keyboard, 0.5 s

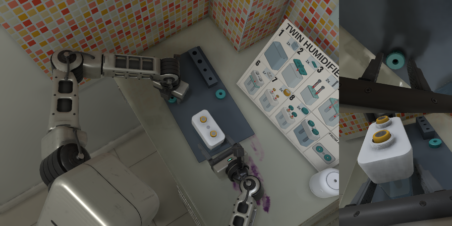R 85 1047 280, -48 38 79, 85 0 53, 75. L -47 1081 452, 0 100 0, 88 0 -47, 48. Base. Camera 1108, -5 94 34, 100 5 0

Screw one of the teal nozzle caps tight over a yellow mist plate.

R> a1 w1 x40 L> x40
